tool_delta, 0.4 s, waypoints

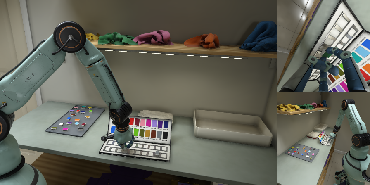R -57 616 846, 4 94 34, 12 -34 93, 27, tips 0 28 102, 15 8 147, -16 8 147. Base. Camera 1476, 1 36 93, 100 -2 0

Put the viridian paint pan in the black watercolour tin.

R499499503500499499485t500500500i491499497m509499497 B500500500
